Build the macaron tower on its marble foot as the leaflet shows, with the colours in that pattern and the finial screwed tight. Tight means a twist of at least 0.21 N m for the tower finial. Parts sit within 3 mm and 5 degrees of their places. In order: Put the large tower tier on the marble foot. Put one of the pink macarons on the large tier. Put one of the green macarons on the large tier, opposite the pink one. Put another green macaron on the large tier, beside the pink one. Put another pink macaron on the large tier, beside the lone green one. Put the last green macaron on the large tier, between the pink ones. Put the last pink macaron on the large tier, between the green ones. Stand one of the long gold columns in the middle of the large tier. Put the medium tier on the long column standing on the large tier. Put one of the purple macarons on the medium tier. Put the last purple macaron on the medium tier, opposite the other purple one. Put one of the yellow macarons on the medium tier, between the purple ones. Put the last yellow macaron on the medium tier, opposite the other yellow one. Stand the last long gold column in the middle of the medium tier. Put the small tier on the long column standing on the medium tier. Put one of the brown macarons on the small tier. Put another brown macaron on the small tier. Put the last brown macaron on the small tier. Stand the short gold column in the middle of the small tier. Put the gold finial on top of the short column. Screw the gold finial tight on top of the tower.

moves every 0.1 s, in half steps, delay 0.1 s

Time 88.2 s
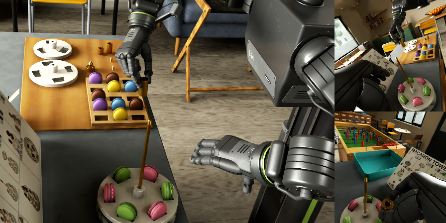C535 R505629458537588470435501424007t513525605i513552606m505537556r492535549l482534545e505600567 L544628394496593536579525444081t513510603i518411604m503410605r489410602l476412586e630620378

R528468371502504506500
R521490407502502506500
R513510443
R506516472
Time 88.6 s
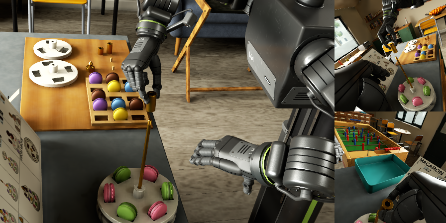C535 R510624438534590472434501425007t513525605i513552606m505537556r492535549l482534545e504595545 L544628394496593536579525444081t513510603i518411604m503410605r489410602l476412586e630620378

R503512490
hold
hold
hold
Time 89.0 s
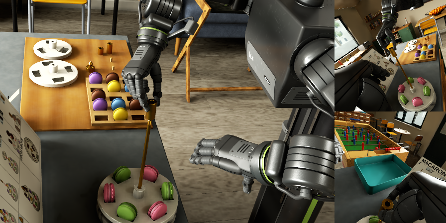C535 R510627435533590471434500425007t513525605i513552606m505537556r492535549l482534545e504595541 L544628394496593536579525444081t513510603i518411604m503410605r489410602l476412586e630620378

R502498502500498500500
hold
R502500504500498502500
R504502502500500504500
R504506500
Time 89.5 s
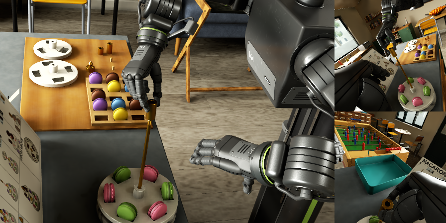C535 R510627435533590472435500424007t513525605i513552606m505537556r492535549l482534545e504595541 L544628394496593536579525444081t513510603i518411604m503410605r489410602l476412586e630620378

R504508500
R502510502
R502512502
R502514504
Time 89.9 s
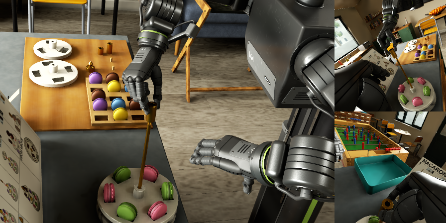C535 R510628435532591472434499425007t513525605i513552606m505537556r492535549l482534545e504596541 L544628394496593536579525444081t513510603i518411604m503410605r489410602l476412586e630620378

R502496504
Rt499506499
hold
hold
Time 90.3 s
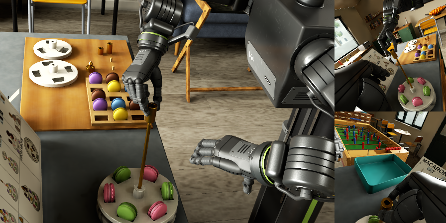C535 R510628435532591472434499425007t514525605i513552606m505537556r492535549l482534545e504596541 L544628394496593536579525444081t513510603i518411604m503410605r489410602l476412586e630620378

hold
hold
R502492502
R502488502
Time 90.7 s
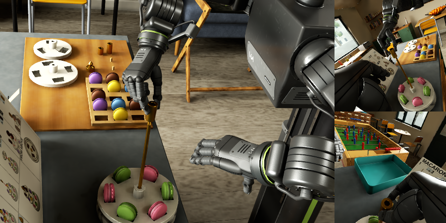C535 R510628435532591472434499425007t513525605i513552606m505537556r492535549l482534545e504596541 L544628394496593536579525444081t513510603i518411604m503410605r489410602l476412586e630620378

R502488502
hold
hold
hold
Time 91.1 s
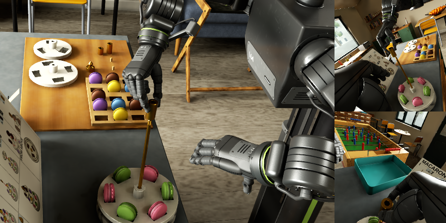C535 R510627435532590472434500425007t513525605i513552606m505537556r492535549l482534545e504595541 L544628394496593536579525444081t513510603i518411604m503410605r489410602l476412586e630620378

hold
hold
R502498504
R502498506
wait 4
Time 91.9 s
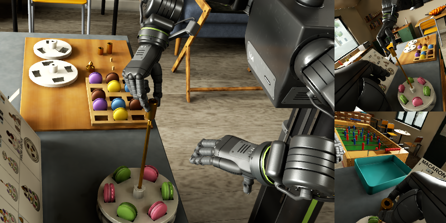C535 R510627435532591472434499425007t513525605i513552606m505537556r492535549l482534545e504595541 L544628394496593536579525444081t513510603i518411604m503410605r489410602l476412586e630620378

R502498504498500500500
R502502504498500498500
R502506506498500496500
R502510504
R502512504
R502514502
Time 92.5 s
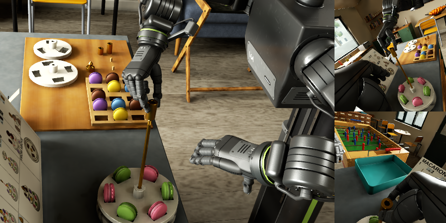C535 R510627435533590471434500425007t513525605i513552606m505537556r492535549l482534545e504597542 L544628394496593536579525444081t513510603i518411604m503410605r489410602l476412586e630620378

R504514504
R502514504
R502512504
R502512502
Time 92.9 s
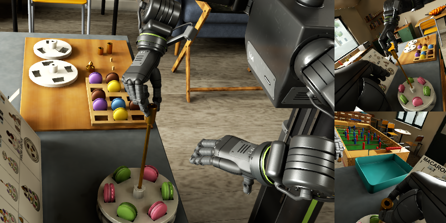C535 R510630435533590471434500424007t513525605i513552606m505537556r492535549l482534545e504598542 L544628394496593536579525444081t513510603i518411604m503410605r489410602l476412586e630620378

R502512502
hold
hold
hold
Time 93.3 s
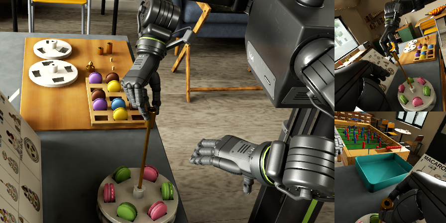C535 R510632435533590471434500425007t513525605i513552606m505537556r492535549l482534545e504599542 L544628394496593536579525444081t513510603i518411604m503410605r489410602l476412586e630620378

hold
R502514504
R502532504
R502560504
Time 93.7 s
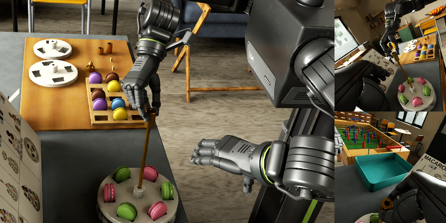C535 R510633435533590471434500425007t513525605i513552606m505537556r492535549l482534545e504600542 L544628394496593536579525444081t513510603i518411604m503410605r489410602l476412586e630620378

R502582502e500540500
R502602502
R504614502
R504620504
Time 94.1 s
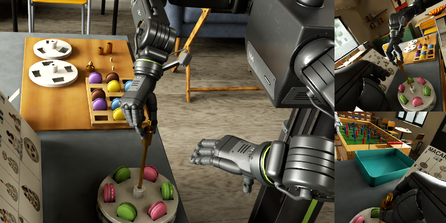C535 R510647435534590471434500425007t513525605i513552606m505537556r492535549l482534545e504606542 L544628394496593536579525444081t513510603i518411604m503410605r489410602l476412586e630620378

R504620504
R502608504t500508498e510564495
R502596504e510554495
R502578504e508540494
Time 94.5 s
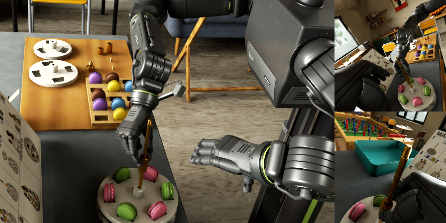C535 R510665435534590471434500424007t513525605i513552606m505537556r492535549l482534545e505617542 L544628394496593536579525444081t513510603i518411604m503410605r489410602l476412586e630620378

R504562504
R502544502
R502530502
hold
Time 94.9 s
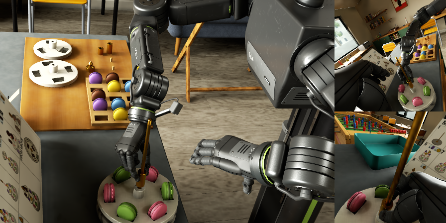C535 R510676436534590471434500424007t512525605i513552606m505537556r492535549l482534545e506623541 L544628394496593536579525444081t513510603i518411604m503410605r489410602l476412586e630621378

hold
hold
hold
Rt501505498i501494498
R502496504t500502500i500498500
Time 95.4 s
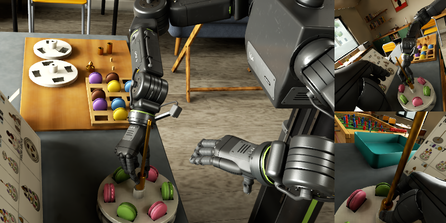C535 R510677436534590471434500425007t512525605i513552606m505537556r492535549l482534545e506624541 L544628394496593536579525444081t513510603i518411604m503410605r489410602l476412586e629621378

R500496504t500499500i500501500
R498492508t500499500i500501500
R487478515t500498500i500502500
R476464527t500497500i500502500
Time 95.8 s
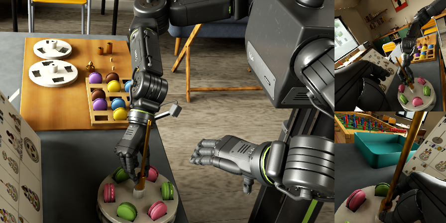C535 R510677436534590471434500425009t512524605i513554606m505537556r492535549l482534545e506624541 L544628394496593536579525444081t513510603i518411604m503410605r489410602l476412586e629620378

R464448536t500495500i499506499m500500501r500500501l500500501
R457440542t500490500i499510499m500499503r500499502l500499502
R462446538i500510499r500498503l500499503
R472458528m500499503r500498503l500499503
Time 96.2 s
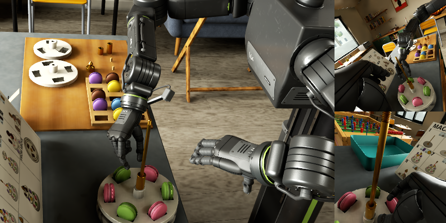C535 R504669441533590471434500425019t512517605i513561605m505536558r492534551l482534546e505619546 L544628394496593536579525444081t513510603i518411604m503410605r489410602l476412586e629620378

R483474517i500503500m500500504l501499502
R493486510r500500502l501499502
Rm500501502l500500501
Rl500500501
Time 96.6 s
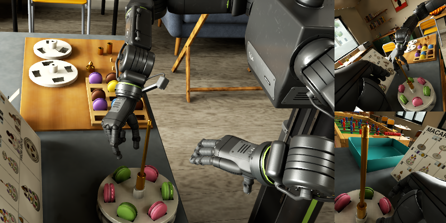C535 R501665444533590471434500425025t512513605i513566605m505536562r492533554l482532549e504616549 L544628394496593536579525444081t513510603i518411604m503410605r489410602l476412586e629621378

Rr500501501
hold
Rt501499500i500501500m500500501
Rt500494501i501507501m500501510
Rt500486501i504515501m499511529
R502498502t500480499i505517500m499537540
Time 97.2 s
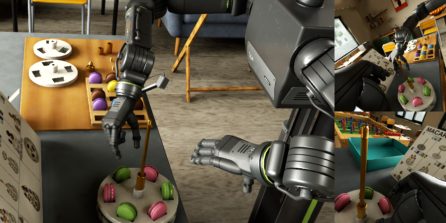C535 R501665444533590471434500425031t512510605i513570606m505536568r492534555l482533550e504616550 L544628394496593536579525444081t513510603i518411604m503410605r489410602l476412586e629621378

Rt501482497i505514498m500549532
Ri504509498m501541515
Rm501523502
Rm501509499
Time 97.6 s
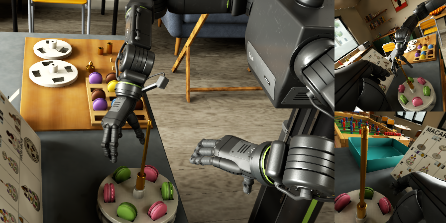C535 R501665444533590471434500425081t513490603i519588605m505584606r492534555l482533550e504616550 L544628394496593536579525444081t513510603i518411604m503410605r489410602l476412586e629621378

hold
hold
R493482518498506498500t500511501i500495501m500494500
R480470539496512496500t500517501i500489501m500488500e498480536
R457470576496520494500t499516501i500488500m500487500
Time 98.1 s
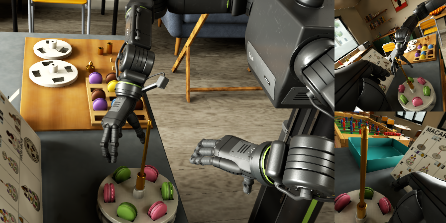C535 R501664444534590471434500425081t513491603i520588605m505589605r492534555l482533550e504616550 L544628394496593536579525444081t513510603i518411604m503410605r489410602l476412586e629621378

R440486609494522492500t499514500i500489500m500488500
R426502634495522490500t500512500i500489500m500488500
R421514646495520490500t500505500i500487500m500488500e527504622
R421522650494520492500t500505500m500495500e533500616
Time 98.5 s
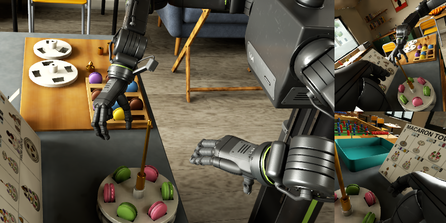C535 R492661458533587464426501433050t512510604i520573605m505573605r492534555l482533550e505614564 L544628394496593536579525444081t513510603i518411604m503410605r489410602l476412586e629621378

R421526650496520494500i500495500m500495500e540506609
R423526650496520494500i501500500m500499500e544508601
R425526652496520496500t501507499i500498499m500496499r499500499l500500499e549510595
R427528654496520496500t501500500i500499500m500499500r499500500l500501500e549508585
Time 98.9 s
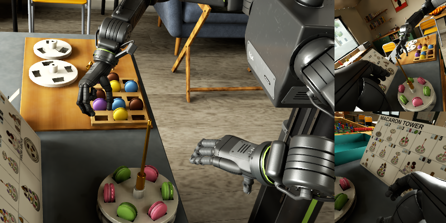C535 R479665481533585458419503441037t512515604i520564605m505565605r492534555l482533550e511615583 L544628394496593536579525444081t513510603i518411604m503410605r489410602l476412586e630620378

R427528654498520498500t500505500i500496500m500497500l500500499
R427528654498522498500t500498501i500501501m500500501r500500501l500500501
R429528654500522500500i500501500
R431528656500524500500
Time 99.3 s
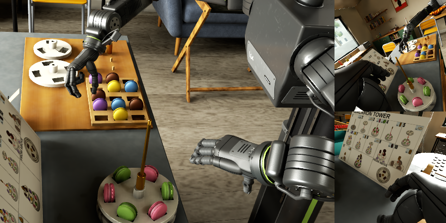C535 R467669505530583453413503451031t513518604i520561605m505563605r491534555l482533549e519616596 L544628394496593536579525444081t513510603i518411604m503410605r489410602l476412586e630620378

R433526656500524500500
R433526654502526502500e534506534
R435526654502526502500
R435526654504528504500
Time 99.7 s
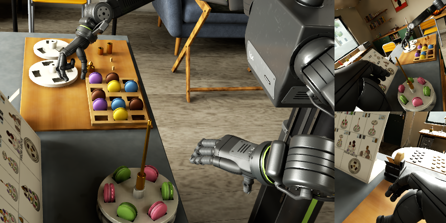C535 R455674530523583450407503463034t513516605i520563605m505563606r492534555l482533550e526619603 L544628394496593536579525444081t513510603i518411604m503410605r489410602l476412586e630620378

R437526655504530504500
R437528655504532504500
R439530651506536504500
R446532635506536504500
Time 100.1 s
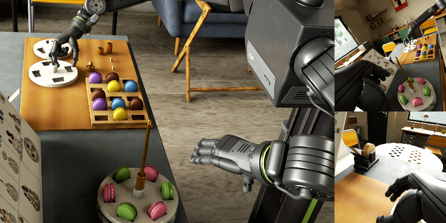C535 R444678554514584448403502478034t513516605i520563605m505563606r492534555l482533550e529621606 L544628394496593536579525444081t513510603i518411604m503410605r489410602l476412586e630620378

R453532613508536504500e493512490
R465534576506532504500e491506489
R476534541506528504500e491506489
R487524515
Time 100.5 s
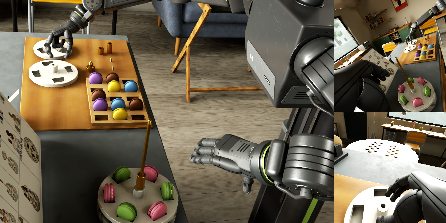C535 R436683574502586449400501497035t513516605i520563605m505563606r492534555l482533550e528623605 L544628394496593536579525444081t513510603i518411604m503410605r489410602l476412586e630620378

R494512504502510502500
hold
hold
hold
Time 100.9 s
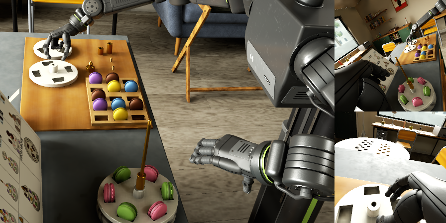C535 R433687576497586450400499504035t513516605i520563605m505563606r492534555l482533550e528624604 L544628394496593536579525444081t513510603i518411604m503410605r489410602l476412586e630620378

hold
hold
R502498498
R502498496
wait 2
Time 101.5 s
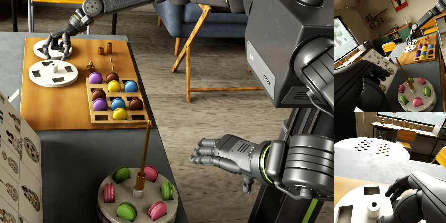C535 R433687575497587450400499505035t513516605i520563605m505563606r492534555l482533550e528624604 L544628394496593536579525444081t513510603i518411604m503410605r489410602l476412586e630620378

hold
hold
R501510488
R497522476500500498500
R498530468
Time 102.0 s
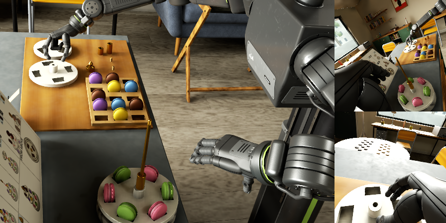C535 R433687574497586450400499505035t513516605i520563605m505563606r492534555l482533550e528624604 L544628394496593536579525444081t513510603i518411604m503410605r489410602l476412586e630620378

R498530468
R499520478
hold
R502502496
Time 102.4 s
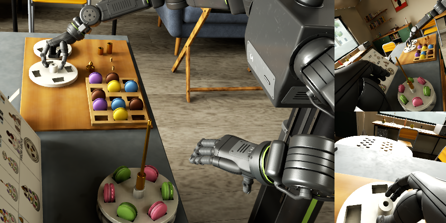C535 R433692570498587450400500505035t513516605i520563605m505563606r492534555l482533550e526626601 L544628394496593536579525444081t513510603i518411604m503410605r489410602l476412586e630620378

hold
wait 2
Rt500506500i500496501m500494500
Ri500496501
Rt500506500i500495500m500494500
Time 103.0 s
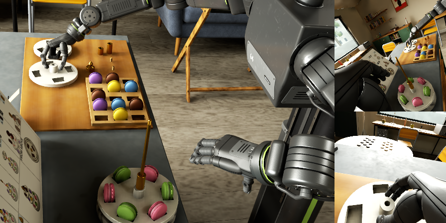C535 R433692570498587450400500505030t513519605i520562606m505561606r492534555l482533550e525627600 L544628394496593536579525444081t513510603i518411604m503410605r489410602l476412586e630620378

Rt500505500i500493500m500494500
Rt500505500i500493500m500494500
Rt500500499i500494500m500499500
Rt500504499i500497499m500497499
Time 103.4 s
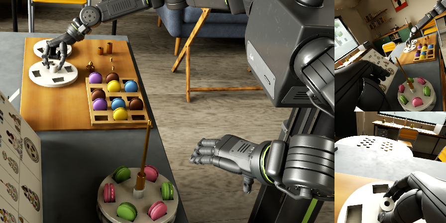C535 R433692570498587450400500505021t513522605i520555606m505556606r492534555l482533550e525627600 L544628394496593536579525444081t513510603i518411604m503410605r489410602l476412586e630620378

Rt500509498i499496499m500496498r500500499l500500499
Rt501514496i499495498m500494497r500500497l501500498
Rt501512497i499496498m500495498
R502490500l501500498
R502472500t501510498r500500498l501500498
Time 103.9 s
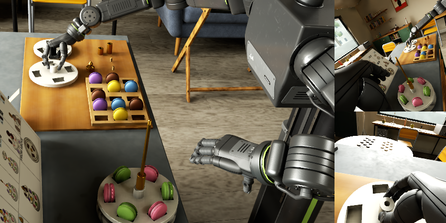C535 R433692570498587450400500505019t513523605i520555605m505555605r492534553l482533548e525627600 L544628394496593536579525444081t513510603i518411604m503410605r489410602l476412586e630620378

R506448492500496502500r500500498
R517424477500490502500
R531408452500482500500t501511497i500495499r500500498l500500498
R544408426500476500500t501512497i499494499m500494498r500500498
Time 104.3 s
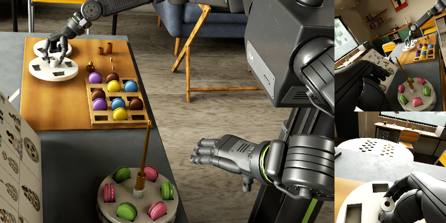C535 R434684568499587450400500502020t513523605i520555605m505555606r492533551l483533547e527623603 L544628394496593536579525444081t513510603i518411604m503410605r489410602l476412586e630620378

R556414405500472500500t501513497r500500498l500500498e511450523
R562422391498470500500t501513496i499493498m500493497r500501498
R567428386498468500500l500501498
R569434384498468500500
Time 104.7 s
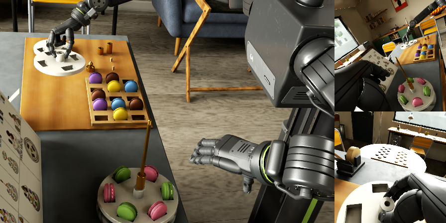C535 R442671553506587451401499487019t513523605i520555605m506555605r492534549l482533545e529615607 L544628394496593536579525444081t513510603i518411604m503410605r489410602l476412586e630620378

R571436384498470500500m499494498r500501499
R571438382498470500500
R571440380500470498500
R569440378500470500500e473480476
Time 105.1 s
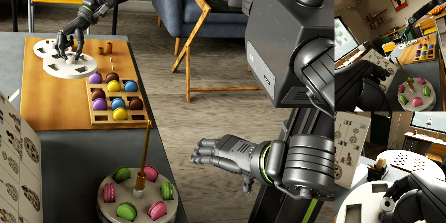C535 R453661534514587452404499471019t513523604i520554605m505555605r492535548l482534543e529612608 L544628394496593536579525444081t513510603i518411604m503410605r489410602l476412586e629620378

R569442378500470500500t502513496r499501499l500501500e468476470
R571442380498472500500
R571444380498472500500
R571444382498472498500
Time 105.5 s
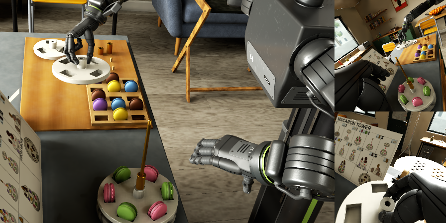C535 R464652515521587455410499457019t513523604i520555605m505555605r491536547l482535543e524608604 L544628394496593536579525444081t513510603i518411604m503410605r489410602l476412586e629620378

R569444380498472498500
R569444382500472500500e454476435
R569444380500472500500e452472429
R571444382500472500500e454472425
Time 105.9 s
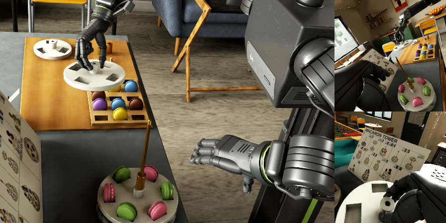C535 R475644496528587459418500443019t513523604i520555605m505555605r491536547l482535543e518605596 L544628394496593536579525444081t513510603i518411604m503410605r489410602l476412586e629620378

R571444382498472500500e455472415
R571444382498474500500
R569444382498474500500
R569446382500472500500
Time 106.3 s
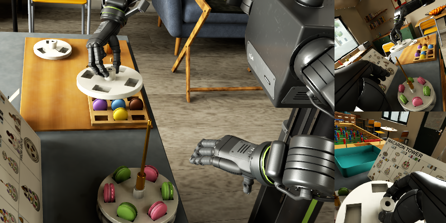C535 R486635476534587463427500432019t513524604i520555605m505555605r491536547l482535543e510600583 L544628394496593536579525444081t513510603i518411604m503410605r489410602l476412586e630620378

R571446382500472500500
R571448380500470500500e477470386
R571450380498470500500
R571454380498470500500
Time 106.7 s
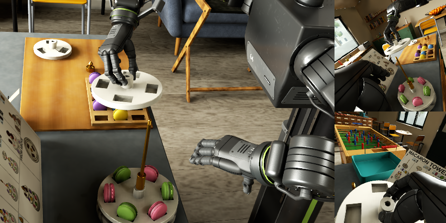C535 R497627457540587470439501421019t513524604i520555605m505555605r491536547l482535543e505596566 L544628394496593536579525444081t513510603i518411604m503410605r489410602l476412586e630620378

R567466390498470500500
R558484401498470500500
R544504426498474502500
R529520456498480502500
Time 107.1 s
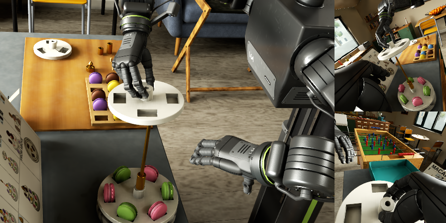C535 R507622439544587477453501412019t513524604i520555605m505555605r491536547l482535543e504594547 L544628394496593536579525444081t513510603i518411604m503410605r489410602l476412586e630620378

R515524481
R506516494500494500500
hold
R502500502
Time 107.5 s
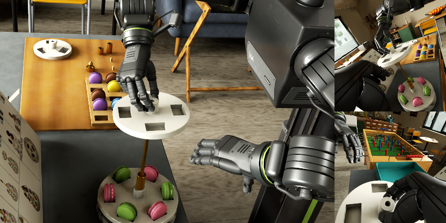C535 R510626435546587480460500408019t513524604i520555605m505555605r491536547l482535543e504598540 L544628394496593536579525444081t513510603i518411604m503410605r489410602l476412586e630620378

hold
hold
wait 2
R502498506
hold
